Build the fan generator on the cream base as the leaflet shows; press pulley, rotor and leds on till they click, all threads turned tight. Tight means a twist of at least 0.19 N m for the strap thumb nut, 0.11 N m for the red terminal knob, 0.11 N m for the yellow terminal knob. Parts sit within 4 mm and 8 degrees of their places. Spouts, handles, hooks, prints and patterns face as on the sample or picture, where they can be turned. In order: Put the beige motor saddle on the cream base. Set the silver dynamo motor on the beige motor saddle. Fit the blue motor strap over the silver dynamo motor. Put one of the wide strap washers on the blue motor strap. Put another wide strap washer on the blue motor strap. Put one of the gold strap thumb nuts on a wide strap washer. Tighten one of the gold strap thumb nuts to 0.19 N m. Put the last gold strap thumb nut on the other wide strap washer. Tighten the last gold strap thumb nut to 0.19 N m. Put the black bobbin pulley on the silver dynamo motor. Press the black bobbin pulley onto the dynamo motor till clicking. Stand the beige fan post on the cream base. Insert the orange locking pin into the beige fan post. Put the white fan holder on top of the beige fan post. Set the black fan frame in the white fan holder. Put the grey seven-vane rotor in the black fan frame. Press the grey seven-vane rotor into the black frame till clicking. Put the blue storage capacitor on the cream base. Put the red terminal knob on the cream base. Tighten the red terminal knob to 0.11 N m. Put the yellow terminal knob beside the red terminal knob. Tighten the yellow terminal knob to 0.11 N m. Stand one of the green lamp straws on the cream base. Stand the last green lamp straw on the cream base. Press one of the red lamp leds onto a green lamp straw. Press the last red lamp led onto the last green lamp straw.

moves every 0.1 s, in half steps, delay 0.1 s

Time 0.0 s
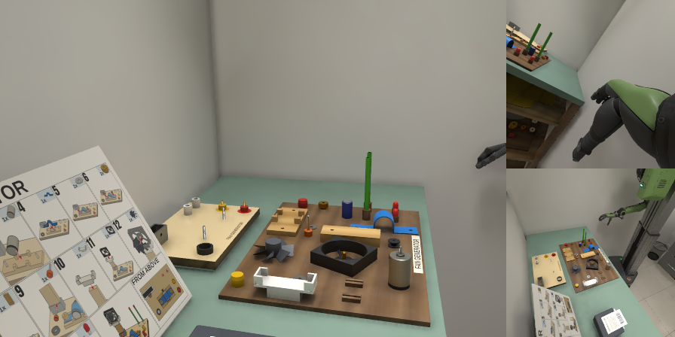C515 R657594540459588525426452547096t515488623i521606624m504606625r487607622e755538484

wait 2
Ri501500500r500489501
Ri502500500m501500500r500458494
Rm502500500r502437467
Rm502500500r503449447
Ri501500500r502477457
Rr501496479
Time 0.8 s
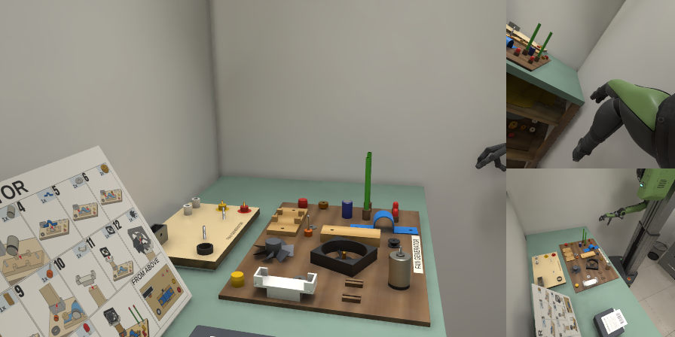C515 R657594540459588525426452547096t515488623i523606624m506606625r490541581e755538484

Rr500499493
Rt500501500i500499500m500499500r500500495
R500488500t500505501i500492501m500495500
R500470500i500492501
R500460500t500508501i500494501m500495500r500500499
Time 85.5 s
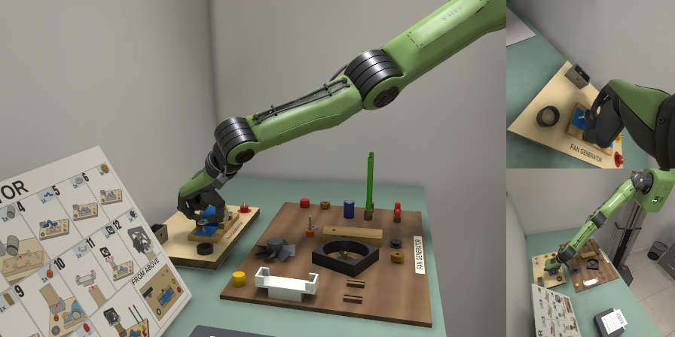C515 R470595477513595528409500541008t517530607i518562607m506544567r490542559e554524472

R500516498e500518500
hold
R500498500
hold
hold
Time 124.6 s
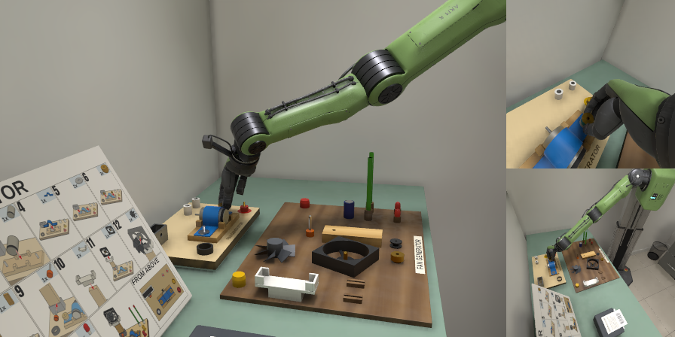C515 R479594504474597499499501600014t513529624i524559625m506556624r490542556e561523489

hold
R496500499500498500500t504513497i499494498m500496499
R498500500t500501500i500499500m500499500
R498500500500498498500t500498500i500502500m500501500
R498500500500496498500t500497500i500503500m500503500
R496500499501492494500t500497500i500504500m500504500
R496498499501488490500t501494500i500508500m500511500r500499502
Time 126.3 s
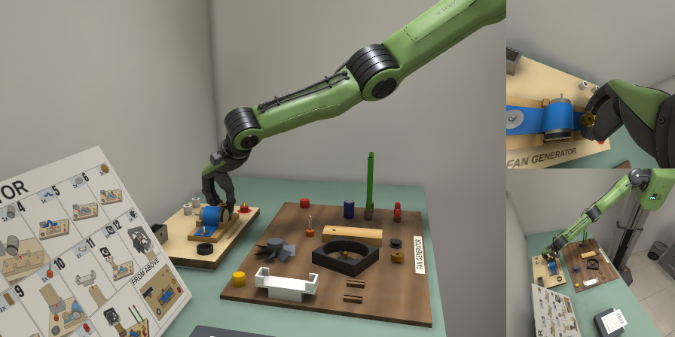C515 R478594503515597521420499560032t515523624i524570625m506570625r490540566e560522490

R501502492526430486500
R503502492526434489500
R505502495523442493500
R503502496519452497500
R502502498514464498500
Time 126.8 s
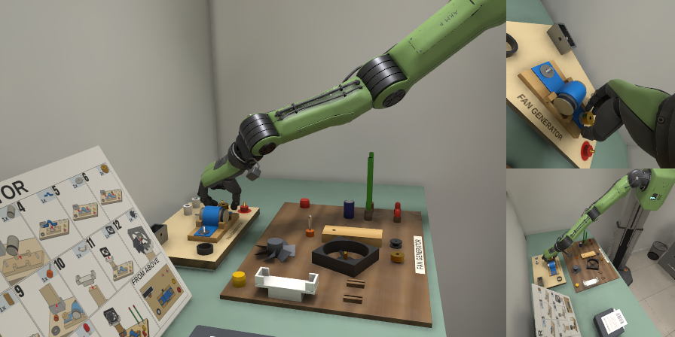C515 R478594503505588546401500512032t515523624i524570625m506570625r490540566e567527499

R503502496510474499500t500504500i500496500m500496500
R500500498504486501500t500505500
Rt500505500i500495500m500495500
Rt500504500i500495500m500495500
R500500498498504500500t500504500i500495500m500495500
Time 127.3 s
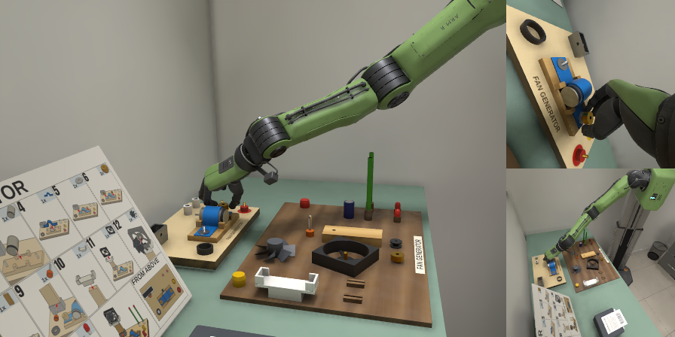C515 R478594503498585552400499496023t515528624i524565625m506565625r490540566e569527502

R500500498496510499500t500504500i500495500m500495500
R500500500494518499500t500499500i499500500m500495500
R498500502490528501500i500501500m500495500
R498498502486538502500t501507499i499496499m500498499
R499498504479548505500t502517496i499491498m499495497r500501498
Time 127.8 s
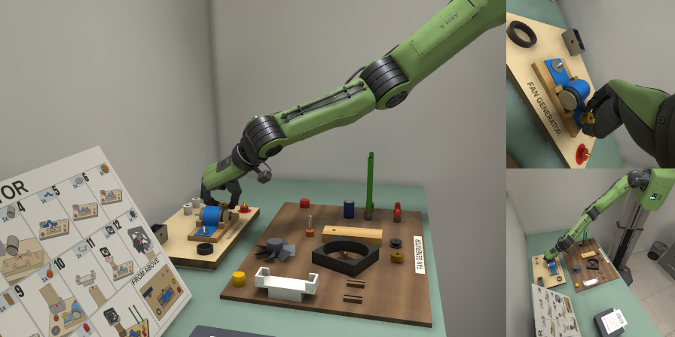C515 R477594503505588546401500512019t514527625i524564626m507560626r490540566e566526497

R499498504477558507500t503524492i498488496m499492495r500500497
R499496506474564511500t504526491i498487496m499490495
R499496506474566514500t505522492i498488496m500492496r500500497
R499496506475566519500t506524491i498487495m500492496r500500497
R501496506477566521500m500493497
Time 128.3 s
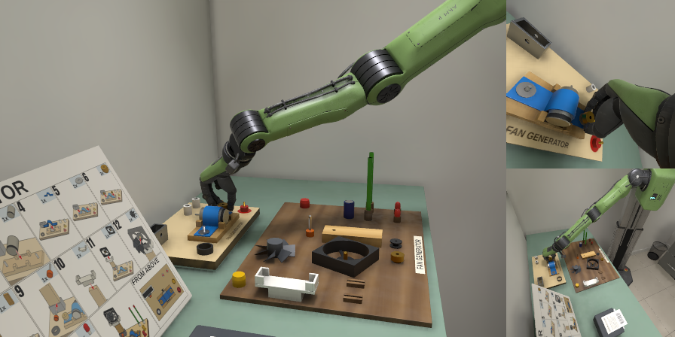C515 R478594503515597520421500561014t512531624i524562626m506558624r490540562e559521488

R501496504481566524500r500500497
R501496504482564526500
R501496504486564530500
R504496503487562533500t508524491i497486495r500501498
R504498503491554533500
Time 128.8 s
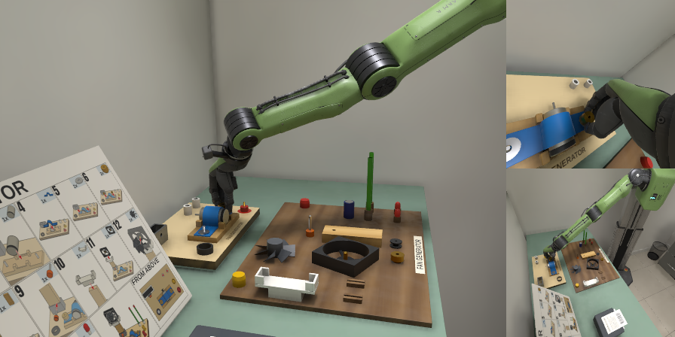C515 R479594503495600499473500596013t511532624i524562625m506557623r490541558e558520486

R502498502494542529500
R501498504496532526500t509523492m500494498r500501499
R499498504497522520500
R497498504498512512500
Rt509524491m500496499r499501499
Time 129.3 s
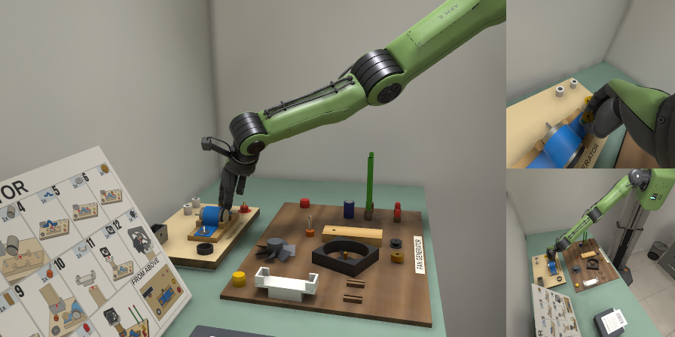C515 R479594503476597499499501600012t512532624i524562625m506556623r490542556e561523488

hold
hold
R496498501t504512497i499492498m500498500
R498498500500498500500t499500500i500499500m500499500r501499501
R498500500500498498500t500498500i500501500m500501500
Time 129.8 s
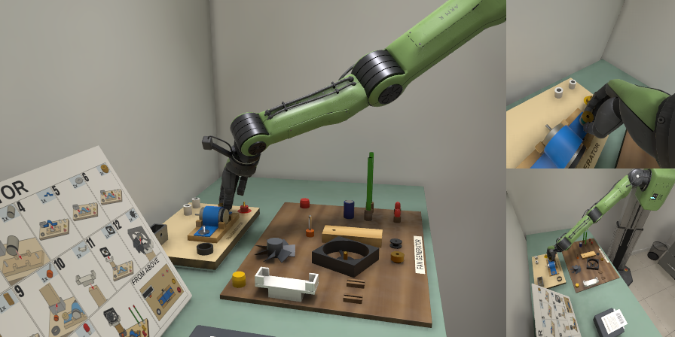C515 R479594503475597499499501600013t512531624i524563626m506557623r489543555e561523488

R498500502500496498500t500497500i500503500m500503500
R496498501501492494500t501497499i500504499m500505500
R496498501501486490500t501493500i500507500m500511501r500500502
R494498503502480484500t502495500m500513502r500499505
R496498501505472480500m500509502r500498506
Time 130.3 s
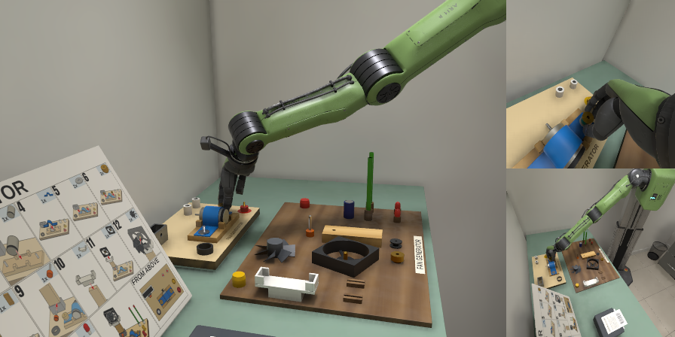C515 R479594503481598498493501600027t513525624i524569626m506564624r490542557e559522487

R494498501508460475500t502499500i500501500m500504501r500499506
R494498499508450471500t501500500r500500505
R492498499512442471500r500500503
R492500497514436472500
R496502497520430473500r500500501
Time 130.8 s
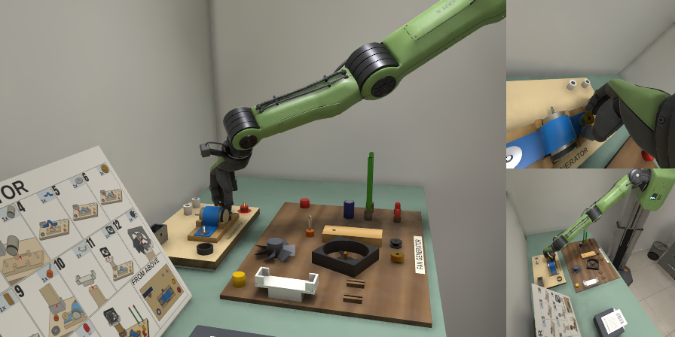C515 R478594503507600505448500585032t514523624i524571626m506571625r490540565e558520486

R497500494522430475500
R499500494525428479500
R499500494527430482500
R501502494526430486500
R501504492526434489500
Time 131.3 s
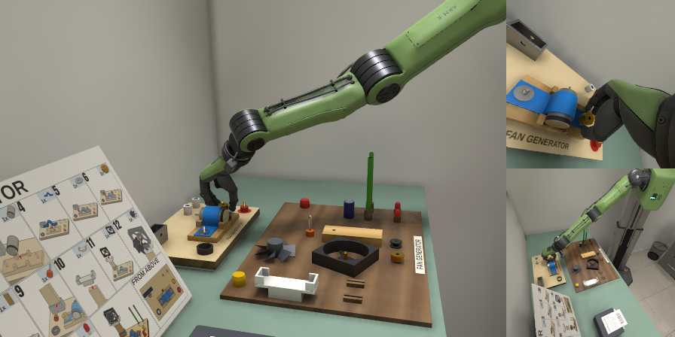C515 R478593503514594531410499543032t514523624i524571626m506571625r490540566e563524493

R503504494523442493500
R505502497519454497500
R503502496514464498500
R503502496510474499500t501503500i500494499m500496500
R500500498506486501500t501504500
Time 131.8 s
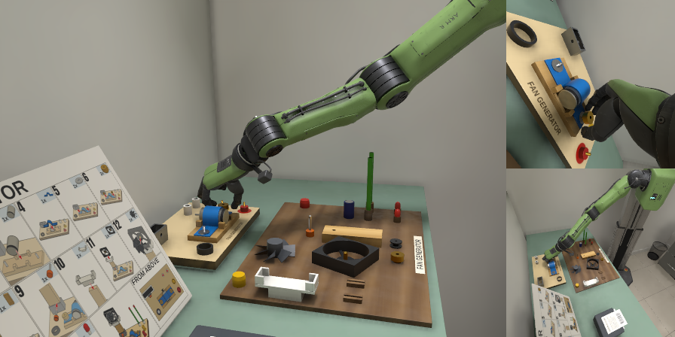C515 R478594503500586551400500500032t514523624i524570626m506571625r490540566e569527501

Ri500494500m500495500
Rt500503500i500496500m500495500
R500500498498504500500t500503500i499501500m500495500
R500500500496510499500t500503500m500495500
R500500500494518501500t500501500m500495500
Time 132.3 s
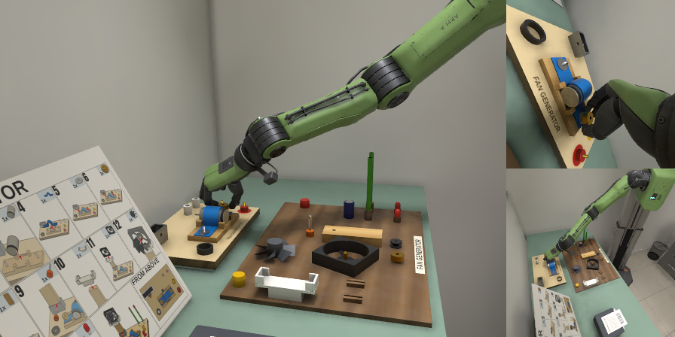C515 R478594503500586551400500499021t515528624i524566625m506562625r490540566e569527501

R498498502490528503500t500498500i500501500m500495500
R498498502486536502500t501504499i500498500m500499499
R497498504481548503500t501510498i500495499m500497498r500500497
R497498504477558507500t501512498m500497498
R499496504474564511500t501511497i500496499m500496498r500500497
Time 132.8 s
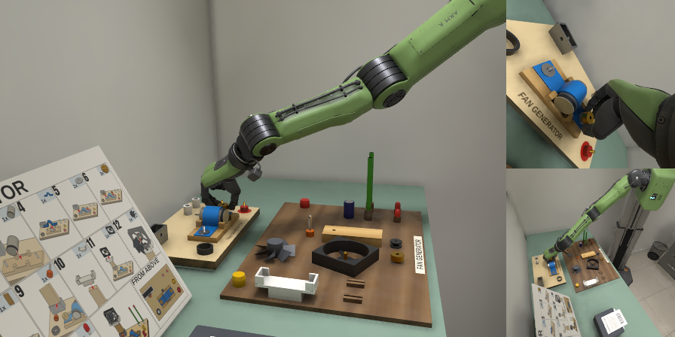C515 R478594503513593535406500535017t514530624i524564625m506559624r490540564e563525493

R499496504474566514500t503513497i499495499m500495498r500500497
R499496504475566519500t504514495i499494498m500494497r500500497
R499496504477566521500t505516495i499493498m500494497r500500497
R501496504481566524500t505519493i499493497m500493497r500500497
R502496502482566526500t506522492i499492497
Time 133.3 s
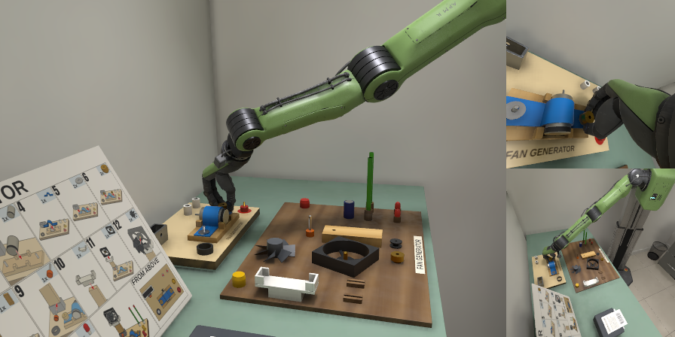C515 R478594503512599509437500578015t513531624i524563625m506558624r490541560e558520487

R504498503486564530500r500501497
R504498503487562533500t506521493m499493497
R504498503491554533500t507521493
R502498500494544529500r499501499
R502498502495532523500
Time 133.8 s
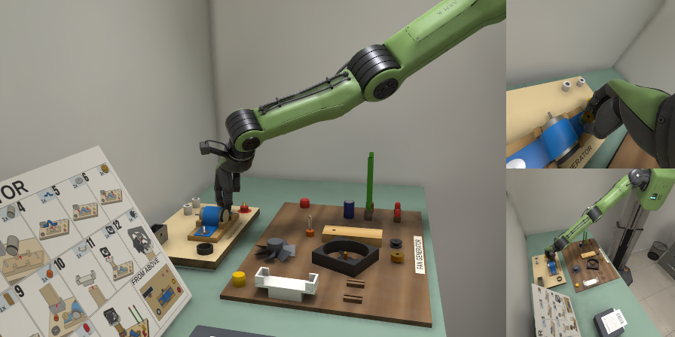C515 R479594503487599498485500599013t513532623i524563624m506558623r490542557e560522487

R500498502497524520500
R498498502498512512500
hold
hold
R498498502t504511497i499495499m500497499
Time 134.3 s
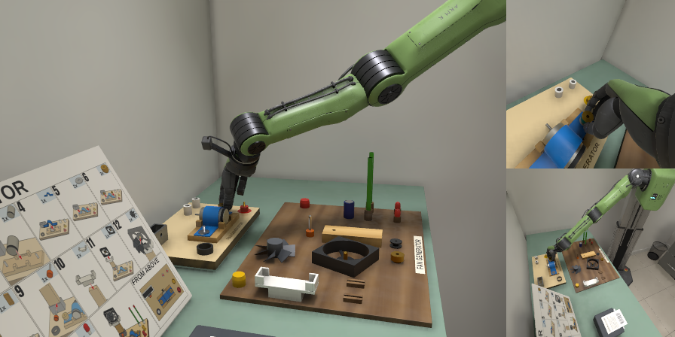C515 R479594503476597499499501600013t513532623i524563625m505557623r489542556e561523488

R498498500500498500500t500501500i500500501m500499500
R496498499t500498500i500501500m500501500
R496498499500498498500t500497500i500503500m500503500
R494496499501494496500t501497500i500504499m500504500
R494496501501488492500t501494500i500506500m500509501r500499502
R494496501504480486500t502495500i500503500m501510501r500499505
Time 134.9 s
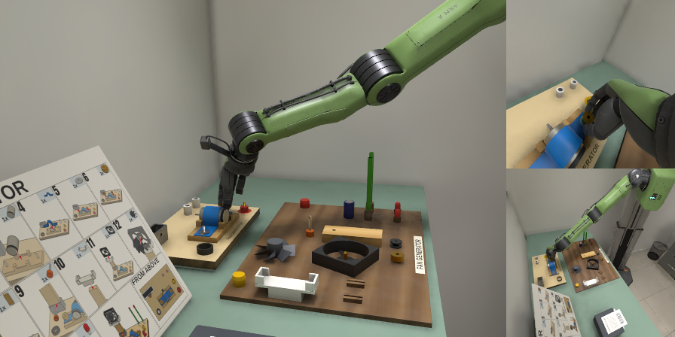C515 R478593503480598498494501600023t513527624i524568625m505563624r489542556e560522488

R496498501505472480500r500499506
R496498499506460475500i500501501m501503501r501499506
R494498499508450471500t501500501r501499505
R494498497512440469500
R494500497516436472500r500500502
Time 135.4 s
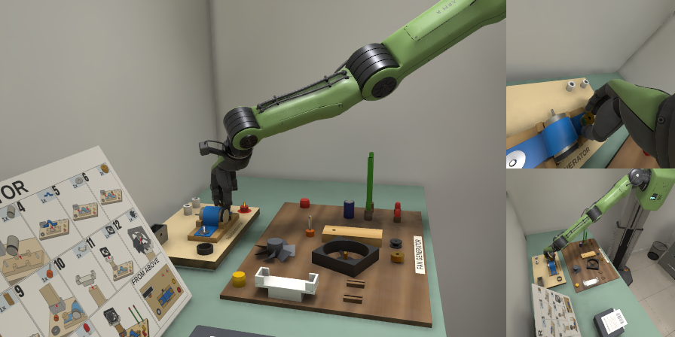C515 R478593503503600502458500591032t515523624i524570626m507570625r490540565e558520486

R497500495518432472500
R497500495522430475500
R499502494525428479500
R501502492527430482500
R503502492526430486500
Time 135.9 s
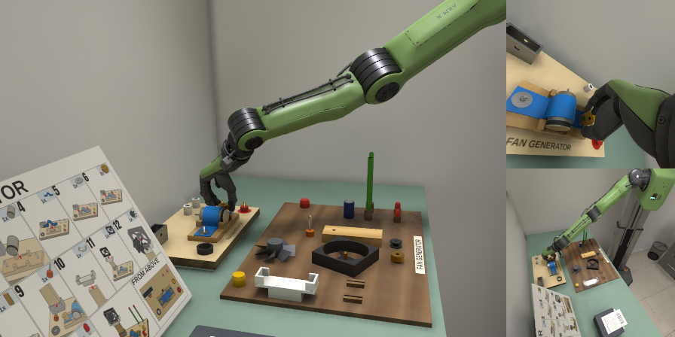C515 R478593502514594531410500543031t515524625i524570626m507570625r490540566e562523491

R503502494526434489500
R503504494523442493500
R503502494519452497500
R503502496514464498500
R502502498510474499500t500505500i500495500m500496500
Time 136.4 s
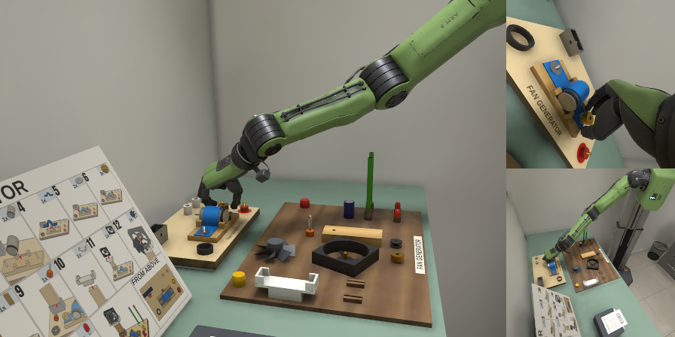C515 R478593502500586551400500500031t515524625i524570626m507570625r490540566e568527501

R500500498504486501500t500506500i500494500m500495500
Rt500506500i500494500m500495500
Rt500505500i500494500m500495500
R500500500498504500500t500500499i500494500m500495500
R500500500496510499500i500498499m500495500
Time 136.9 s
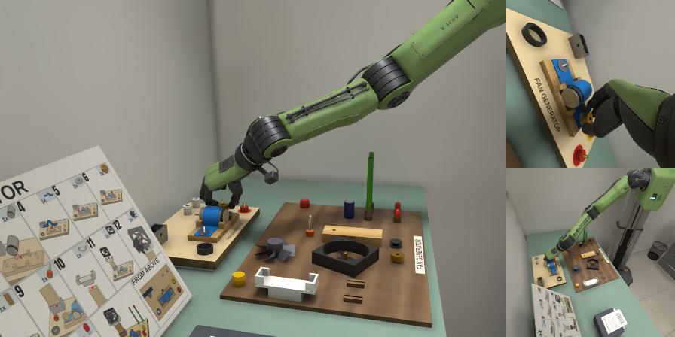C515 R478593502498586552400499497019t515529625i524563626m507563626r490540566e569527502

R500500502494518499500t501507498i499496498m500498499
R500500502490528501500t502517496i498492497m499495497r500500498
R500498502486538502500t503525492i498488496m499492495r500500497
R497498504479550505500t503526491i498486496m499490495
R497498504477558507500r500500497
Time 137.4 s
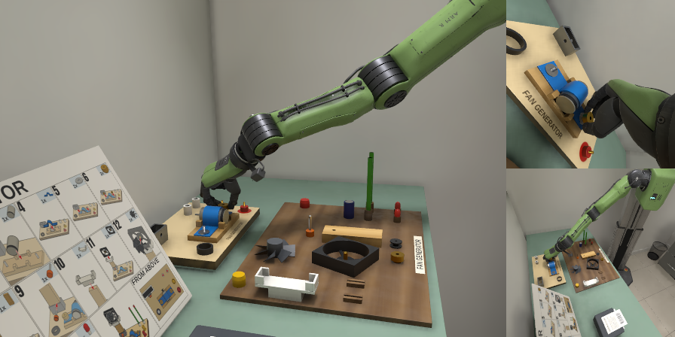C515 R478593502510591540403499525016t514531624i525562625m506562624r490540563e565526496

R497496506474562511500r500500497
R499496506476566513500t505524491
R501496506475566517500r500500497
R501498506479566521500
R503498505481564524500t505521493i497488496m500493498r500501497
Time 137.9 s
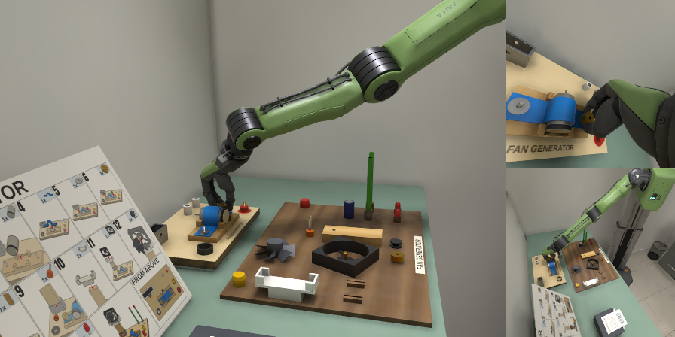C515 R478593503511599509438500578015t513531624i525562626m506561624r490540559e559521488

R503498505482564526500t506523492i497487495m500492497
R503498505486564528500t505521493i497487496m500493498r500501498
R504498503487562533500t505519494i498489496m500494498r500501499
R504500501492554531500t505521493i497488496m500494498
R504500501494542529500t505523492i497486495m500493498r500501499
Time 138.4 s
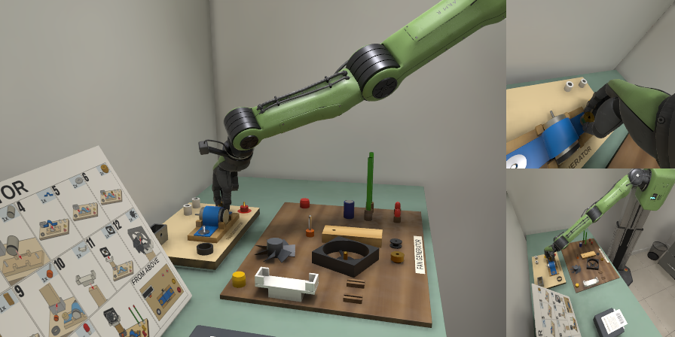C515 R478593503489599498481500598015t514531624i524562626m506561624r490542556e559521486

R504500501497532524500t505525491m500492497
R502500500497522520500
R500500500498512512500m500493498
hold
hold
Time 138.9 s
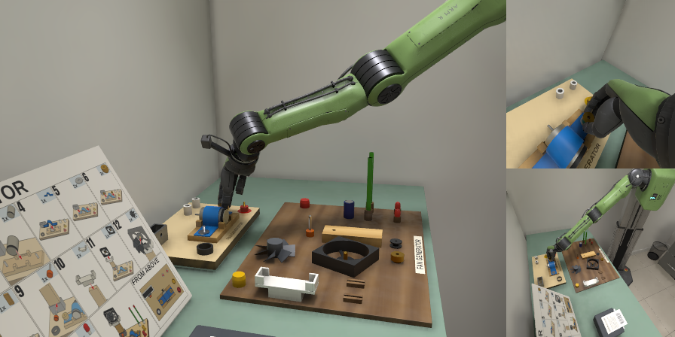C515 R479593503475597498499501600015t514531624i524562626m506560624r490543556e561523488

Rt504519494i498489496m500495498
Rt501506499i499496499m500498500
R498500500500498498500t500499500i500501500m500501500
R498500500500496498500t500498500i500502500m500502500
R498500500501492494500t500497500i500504500m500503500
R498500502503488490500t501497500i500504500m500504500
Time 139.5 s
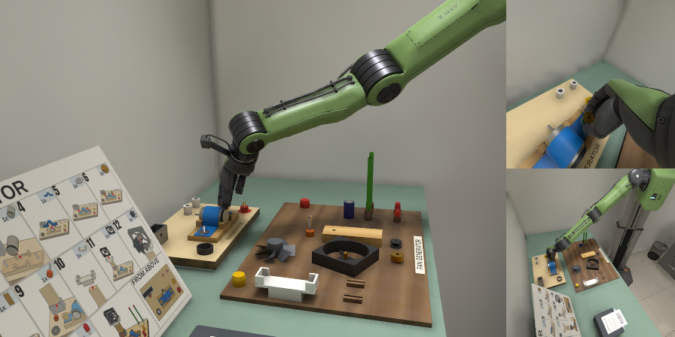C515 R478593503477597498496501600020t513528625i524565626m506563624r490543556e560523488

R496498501504482484500t501494500i500507500m500508501r500498505
R496498499505472480500t501496500m500506501r500497506
R496498499506460475500i500503499r500497507
R494500499508450471500r500500506
R494498499512442469500
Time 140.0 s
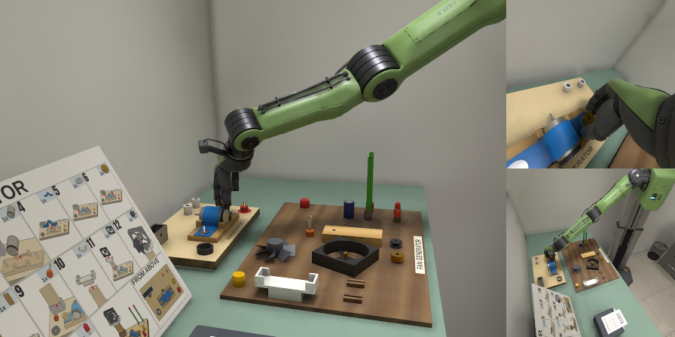C515 R478593503500600500463500593032t514523625i524571625m506570625r490540564e558520486

R494500497516436470500
R497500495518432472500r500500501
R497502494522430475500i500499500
R499502494525428479500
R501502492527428484500
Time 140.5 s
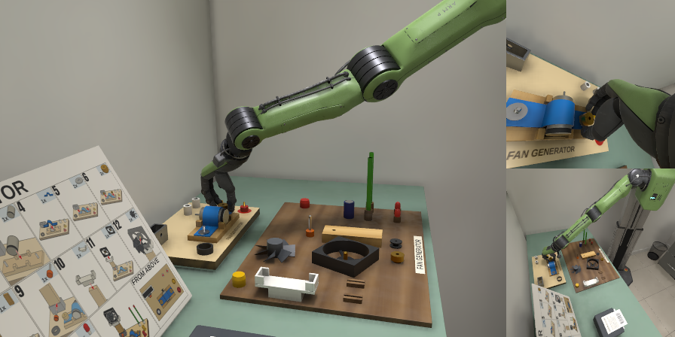C515 R478593503515597521420499559032t514523625i524570625m506570625r490540566e560522490

R501502492526430486500
R503502494526434489500
R503502494523444493500
R505502495519454497500
R503502496514464500500
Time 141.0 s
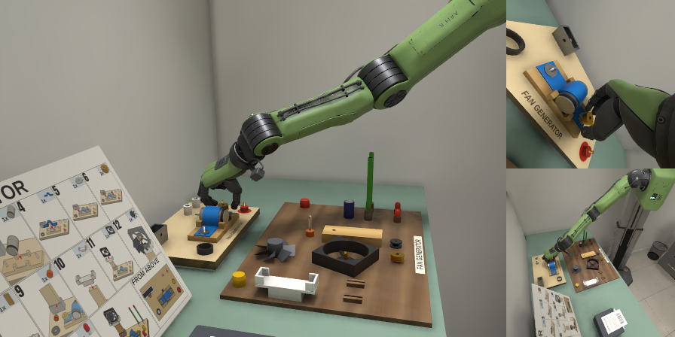C515 R478593502502587549400500506032t514523625i524570625m506570625r490540566e567527499

R502502498510474499500t501505500i500497500m500497500
R500500498506486501500t501506500i500496500m500496500
R500500498502496500500i500496500
Rt500505500i500496500m500496500
R500500500498504500500t500505500i500496500m500496500
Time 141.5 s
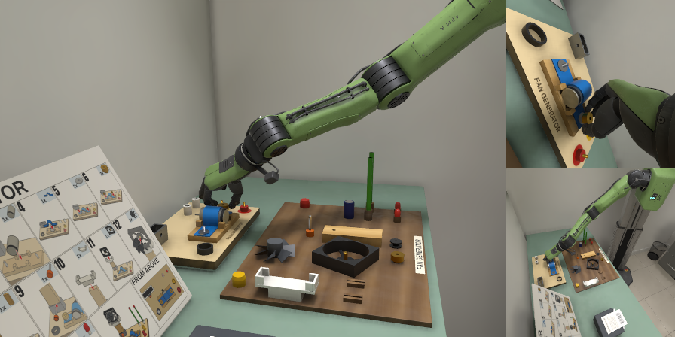C515 R478593502498585552400500496022t515529625i524565625m506566625r490540566e569527502

R498500500496510499500t500500499i500496500m500496500
R498500500492518501500t500499499i500501500m500496500
R498500502490528501500t501507498i500498499m500499499
R497498504486536502500t502517496i499494498m500496498r500500498
R497496504481548503500t503525492i498489497m500492496r500500497
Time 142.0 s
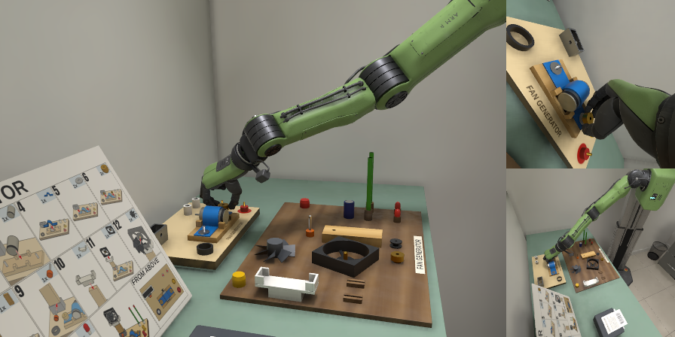C515 R478593502507589545401500516018t514530624i524564625m506563625r490540565e566526497

R497496504477558507500t503526491i498489497m499490496
R497496506474564511500r500500497
R497496506474566514500i498488496r500500497
R499496506475568519500t504524491
R501496506477568521500r500500497
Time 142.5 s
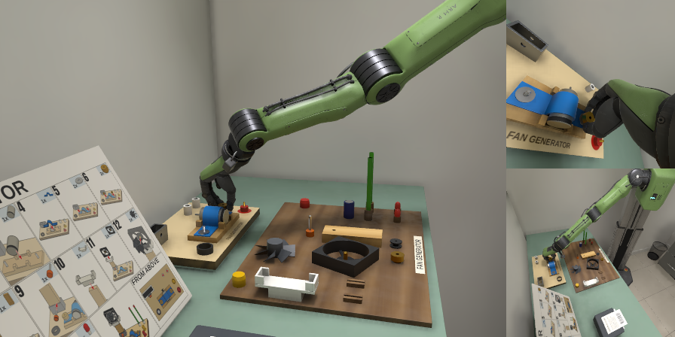C515 R478593503515597517424500565016t514531624i523563625m505562624r490540560e560521489

R501498506481566524500
R503498505482566528500
R503498505486564530500r500501498
R504498503487562533500
R504500503490554531500
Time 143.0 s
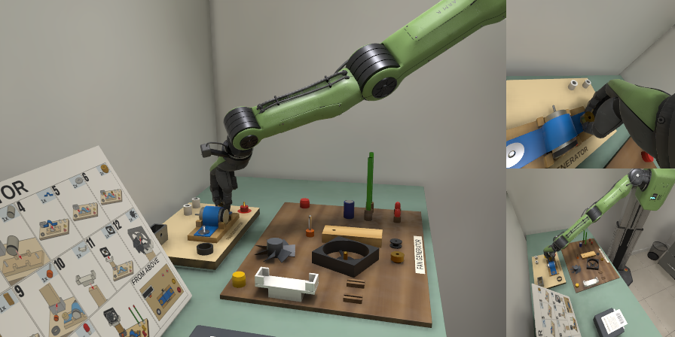C515 R478593503492600498477500597015t514532624i523563625m505561624r490541557e558520486

R504500503494544529500m500493497r500501499
R504500501497532524500
R502500502497522518500
R500500502499512510500i499488496r499501499
hold
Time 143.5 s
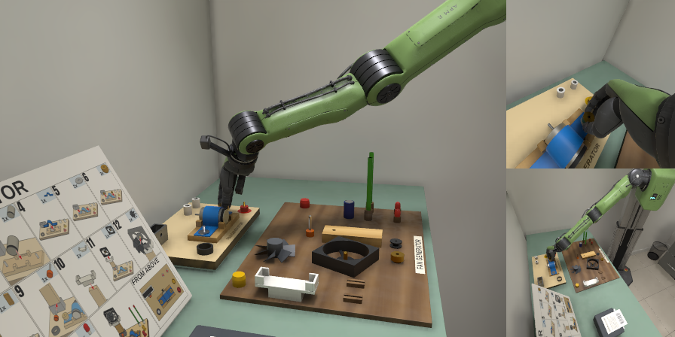C515 R479593503476597498499501600015t514532624i523563625m505561623r490543556e561523488

hold
R500500500t503518494i499491497m501495499
Rt501506499i499497499m500498500
R500500500500498498500t500499500i500501500m500501500
R498500500500496498500t500498500i500502500m499502500
R498500500501494496500t500497500i500503500m500503500
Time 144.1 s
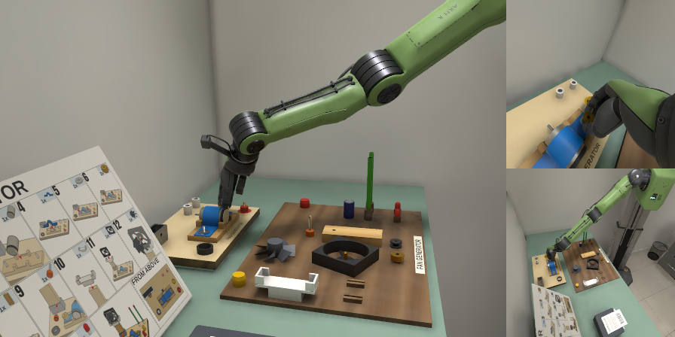C515 R479593503477597498498501600018t514530624i524564625m505562623r489543555e561523488

R498498502503488492500t500496500i500504500m500504500
R496498501504480484500t501494500i500505500m500507501r501498505
R496498501503472480500m501505501r501497506
R494498499506462475500r501498508
R494500499508450471500t500499500m501502501r500499506
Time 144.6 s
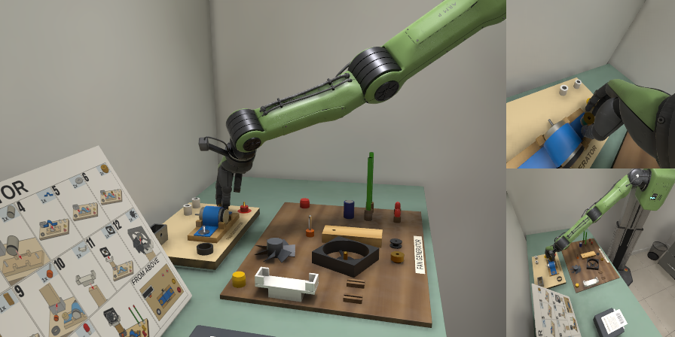C515 R478593503489599498482500598031t515523624i524570625m506569624r490540560e558520486

R494500497512440469500
R496500497516436470500
R497500495520432473500r500500501
R497500495522430475500
R499502494523430479500
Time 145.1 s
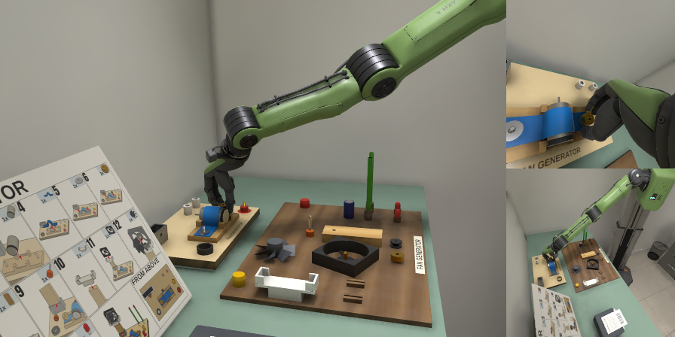C515 R478593503513598512432500574032t515523624i524570625m506570625r490540566e559521488

R499502492527430482500
R501502492526430486500
R503502494528432490500
R503502494523442495500
R503502494519454497500
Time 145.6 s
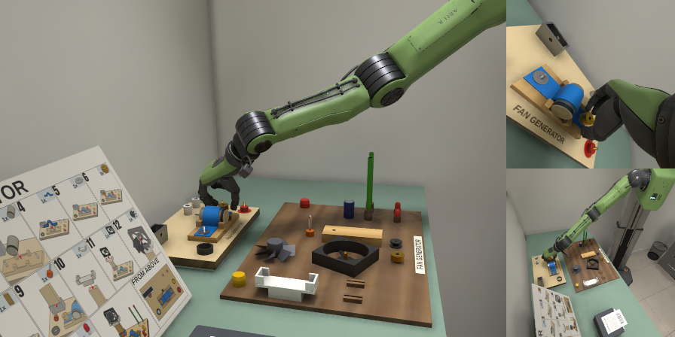C515 R478593502509590543402500521032t515523624i524570625m506570625r490540566e566526498

R503502496514466498500
R502502498510474499500t500504500i500496500m500496500
R502502498506486501500t500505500i500495500
R500500500t500505500i500495500m500495500
Rt500505500i500495500m500495500
